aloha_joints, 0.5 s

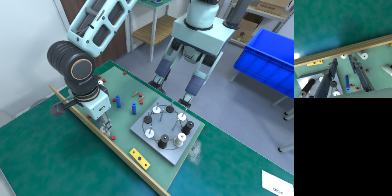R joints 2 62 2 60 -2 58 -1, 676 -14 126, -1 0 -100, 1 -100 0, 44. Torso joints 308. Base. Camera 760 233 589, -49 -34 -80, -63 77 6
[0.042, 1.088, 0.036, 1.052, -0.033, 1.007, -0.021, 0.32, 0.308, 0.000, 0.000, 0.000]

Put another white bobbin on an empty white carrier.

[0.044, 1.120, 0.031, 1.044, -0.034, 0.976, -0.018, 0.32, 0.308, 0.000, 0.000, 0.000]
